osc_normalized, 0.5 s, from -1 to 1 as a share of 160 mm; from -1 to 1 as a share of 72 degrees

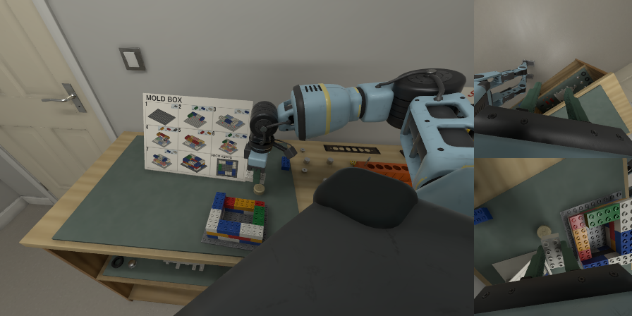R 418 -353 118, 1 0 -100, -61 79 -1, 30. L 358 327 323, 0 0 -100, 100 -5 0, 46. Base. Head -37 42. Camera 126 -50 570, 59 -45 -67, -60 -80 0

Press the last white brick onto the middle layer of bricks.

[-0.028, 0.472, -0.084, 0.004, -0.002, 0.072, 0.99, 0.000, 0.000, 0.000, 0.000, 0.000, 0.000, 0.17, 0.000, 0.000, 0.000, 0.000, 0.000]
